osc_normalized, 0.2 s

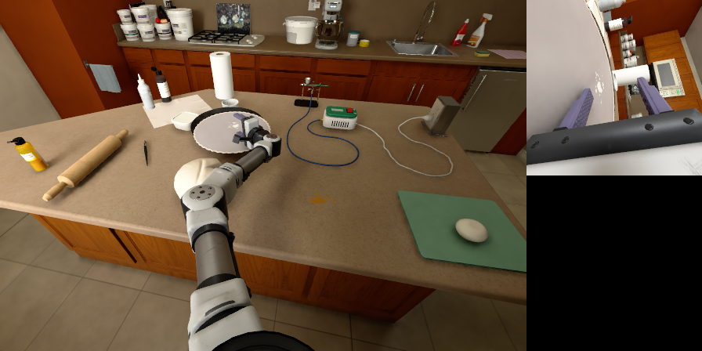R 1077 100 1015, 81 57 -10, 7 7 99, 69. Base. Head 0 42. Camera 253 0 1479, 74 0 -67, 0 -100 0

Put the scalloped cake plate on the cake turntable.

[0.000, -0.004, 0.031, -0.002, -0.006, -0.028, -0.27, 0.000, 0.000, 0.000, 0.000, 0.000]
